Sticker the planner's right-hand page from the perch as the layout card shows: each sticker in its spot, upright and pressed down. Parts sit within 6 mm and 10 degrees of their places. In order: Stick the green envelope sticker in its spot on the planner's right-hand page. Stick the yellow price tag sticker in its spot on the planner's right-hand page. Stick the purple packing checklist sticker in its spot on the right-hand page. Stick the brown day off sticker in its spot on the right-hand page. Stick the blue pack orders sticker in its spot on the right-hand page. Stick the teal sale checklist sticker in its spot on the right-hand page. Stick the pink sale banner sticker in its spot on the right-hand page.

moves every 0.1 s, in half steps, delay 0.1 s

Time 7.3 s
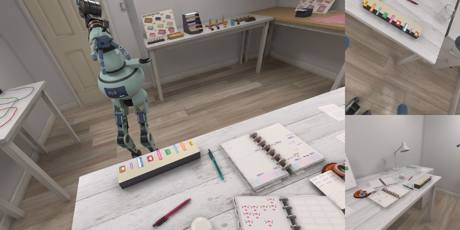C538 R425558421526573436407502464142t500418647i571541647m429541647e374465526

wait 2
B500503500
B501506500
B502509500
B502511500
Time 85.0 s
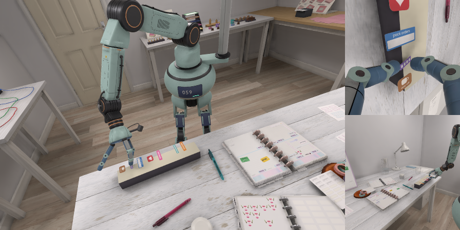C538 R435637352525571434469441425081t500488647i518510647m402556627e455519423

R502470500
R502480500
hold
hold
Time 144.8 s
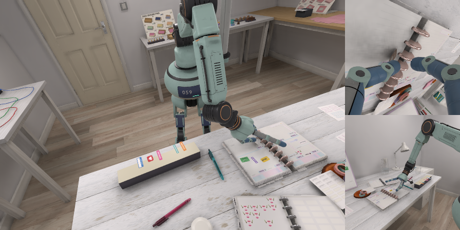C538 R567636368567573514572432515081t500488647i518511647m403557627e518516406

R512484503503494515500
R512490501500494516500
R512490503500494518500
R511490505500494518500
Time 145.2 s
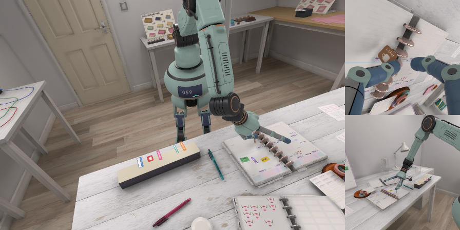C538 R569632369559579517577439517081t500488647i518511647m403557627e522512408

R512490503500494518500
R512490503500496518500
R511492505498496518500
R511492505496496518500
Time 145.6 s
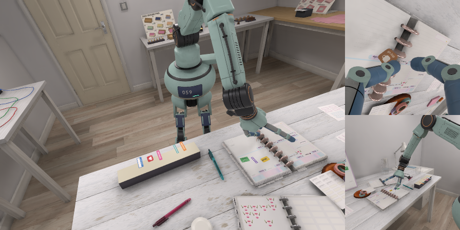C538 R571630369547586519584450520081t500488647i518511647m402557627e526509411

R511490505496496518500
R511490505496498518500
R511492505496498518500
R511492505494498517500
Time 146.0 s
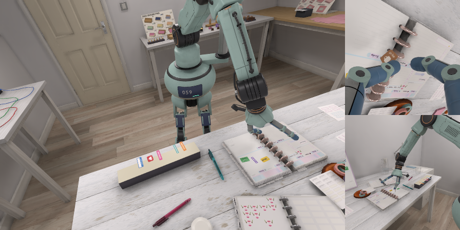C538 R573628370535592518589462524081t500488647i518511647m402557627e531506414

R512494503492498517500
R513496505492498517500
R515498505492498517500
R515500505493498515500
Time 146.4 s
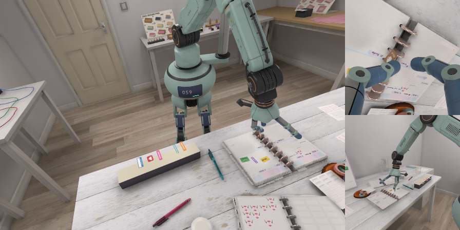C538 R576627371523596513593475526081t500488647i518511647m403557627e535504417

R513500505491498514500
R513500505491500514500
R515498505491500514500
R513500505489498512500
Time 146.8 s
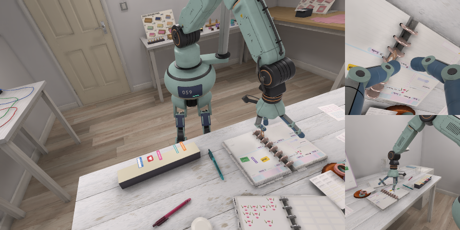C538 R578627372512599507595487528081t500488647i518511647m403557627e540502420

R511500505490498508500
R508500502495500505500
hold
R500500500
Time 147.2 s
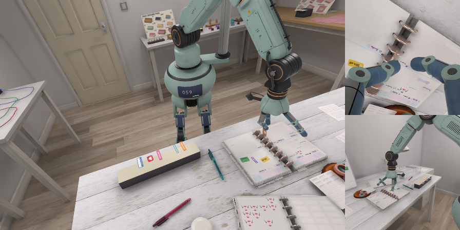C538 R581627372505600501595495530081t500488647i518511647m403557627e543502422

hold
Rt500489500i511506500
Rt500487500i514508502
Rt500476505i519511504
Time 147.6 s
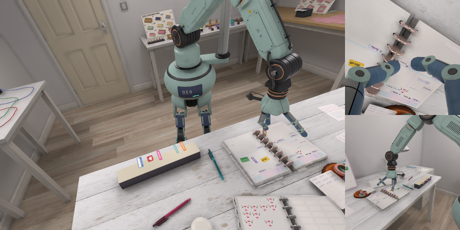C538 R581627373505600501595495530084t500485647i520512647m402557627e543502422

Rt500472504i519511502
Rt500472502i519511501
Rt500471499i519511499
Rt500471496i519511497
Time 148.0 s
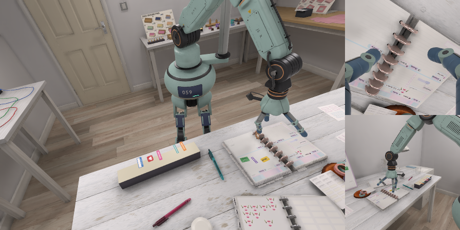C538 R581627372505600501595495530124t500453651i543525650m403557627e543502422

Rt500472493i519511496
Rt500472490i519511494
Rt500474487i519511492
Rt500479487i518511490
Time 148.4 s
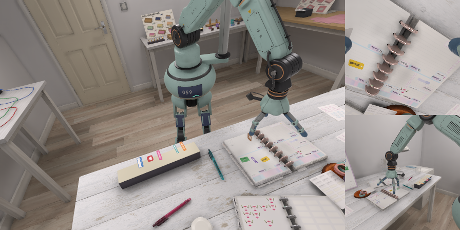C538 R581627372505600501595495530142t500416644i567539646m403557627e543502422

Rt500483488i518510489
Rt500488491i514508491
Ri510506492
R502502500t500497497i508505493
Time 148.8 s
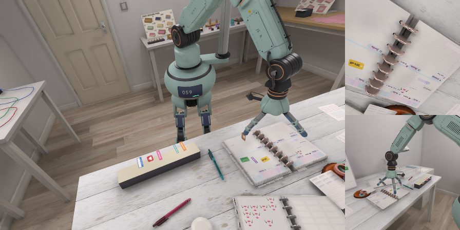C538 R581627372505600501595495530142t500392629i589551634m403557627e543502422

R512508503i506504494
R523514507
R527518508500500502500i502501498
R525518508
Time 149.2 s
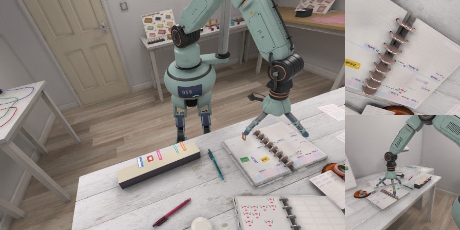C538 R583628373505600501595495530142t500389626i596556628m402557627e545503422

R525518508
R525518508
R523518505500500502500
R520520504
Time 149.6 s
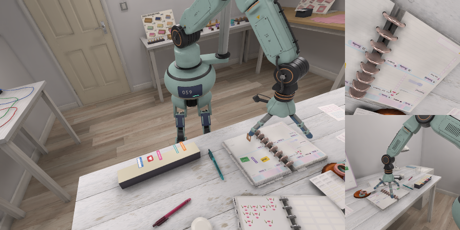C538 R589632375504600501595496530142t500389626i596556628m403557627e549507421

R511522505
R506522501
R502522500
R500520500
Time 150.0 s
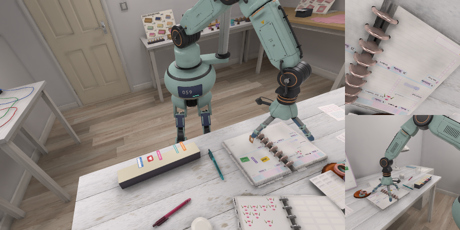C538 R592637375503600501595497530142t500389626i596556628m402557627e552510421

R498510500
hold
R500500500
hold
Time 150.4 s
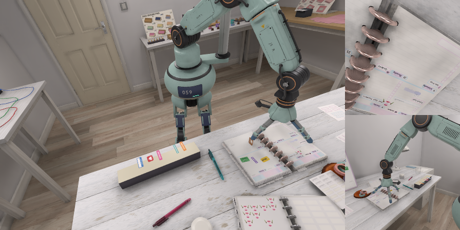C538 R592639375503600501595497529142t500389626i596556628m403557627e553512420

R502502500
R502508502
R503512505
R503512505
R502512502
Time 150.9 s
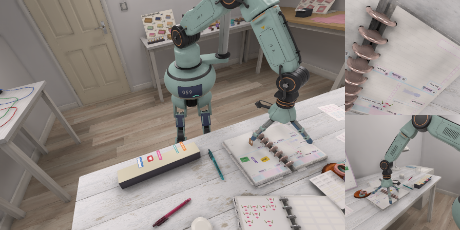C538 R592641376503600501595497529142t500389626i596556628m403557627e553513420

R500512500
R498510500
hold
R500502500
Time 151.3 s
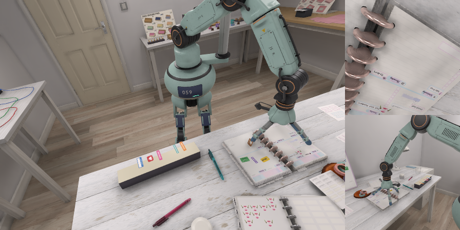C538 R592643376503600501595497530142t500389626i596556628m403557627e554514419

hold
hold
R500504500
R498510500
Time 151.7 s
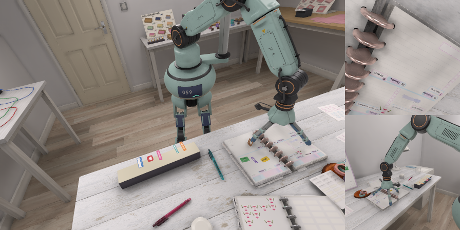C538 R592644376503600501595497529142t500389626i596556628m403557627e554515419

R496512499
R496512499
hold
hold
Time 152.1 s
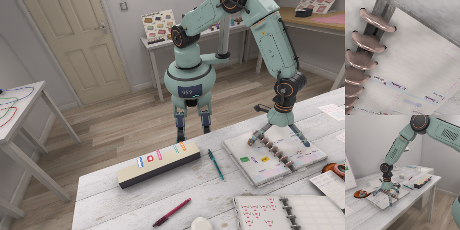C538 R592646376503600501595497530142t500389626i596556628m403557627e554516418

hold
R500502500
R500506500
hold
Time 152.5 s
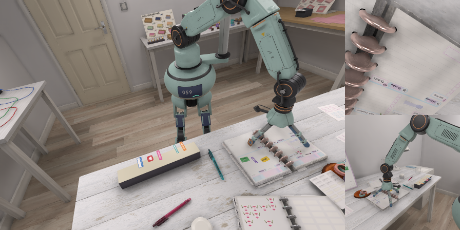C538 R592647376503600501595497530142t500389626i596556628m403557627e554516418

hold
hold
R504488501
R508476502
R514472503
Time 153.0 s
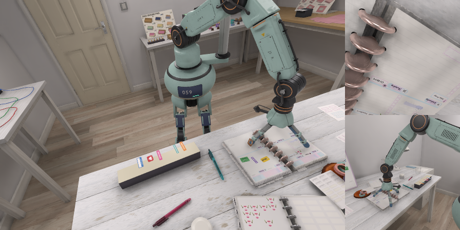C538 R592646376503600501595497529142t500389626i596556628m403557627e554516418

R517472506
R519474506
R521476507
R513486505
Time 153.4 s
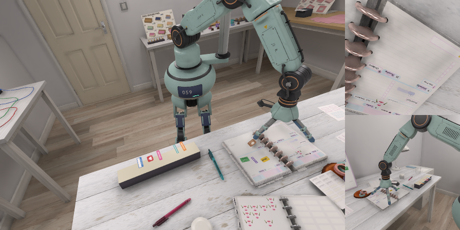C538 R595640377503600501595497529142t500389626i596556628m402557627e555512421

hold
hold
hold
R487514495500500498500
R475530492501500496500
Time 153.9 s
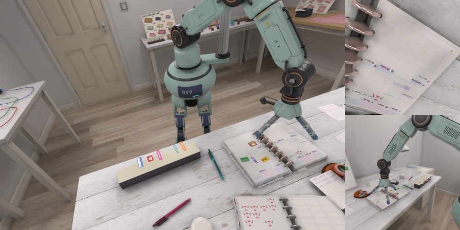C538 R597638378503600501595497529142t500389626i596556628m402557627e555512422

R472536490501500494500
R475534492
R485528495500500498500
R496520499
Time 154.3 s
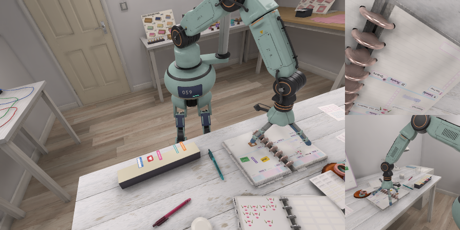C538 R592645376506600502595494530142t500389626i596556628m402557627e553515418

R506512501
R515504505
R519502506
R519502506t500500501
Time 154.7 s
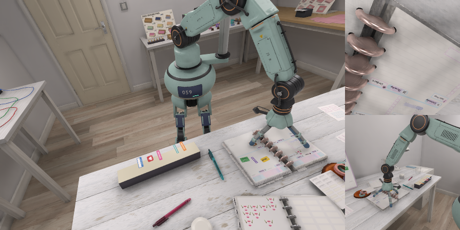C538 R592648376506600502595494529142t500388626i596556628m402557627e554517417

R514502503
hold
Rt500503503
Rt500504504
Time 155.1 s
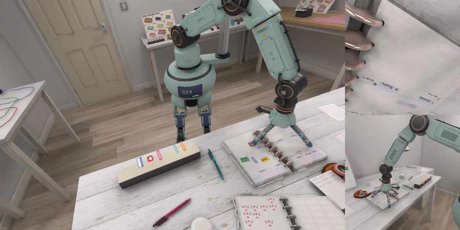C538 R595648377506600502595494529142t500387625i596556628m402557627e555518418

R498502500t500505504
R492504498t500505503
R486506497t500504502
R482506496t500503501
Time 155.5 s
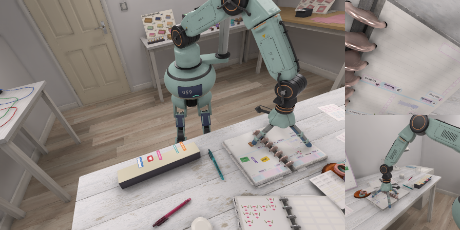C538 R594648377506600501595494529142t500390627i596556628m402557627e555517418

R481506494t500501500
R487506495t500499500
Rt500497499
Rt500496499
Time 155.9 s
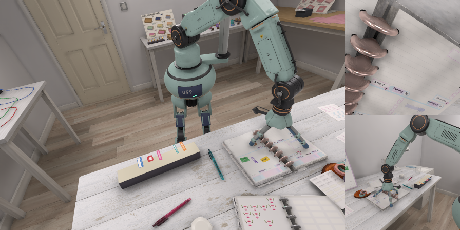C538 R591648376505600501595495530142t500390626i596556628m402557627e554517417

Rt500496498
R500500500t500498499
R498484500t500502501
R496466499t500504503
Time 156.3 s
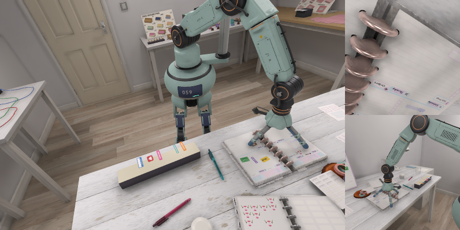C538 R591648376506600501595494530142t500385624i596556628m403557627e553517417

R485454495t500504502
R473450492t500502501
R464450488
R460454487t500499500
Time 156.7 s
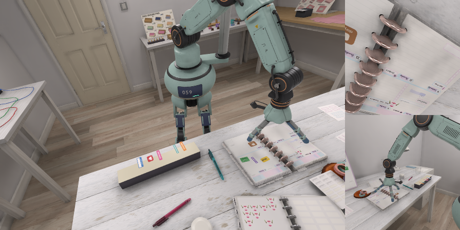C538 R587638375507600501595493530142t500389627i596556628m402557627e549510419

R468464489
R477474493
R488488497
R496496499
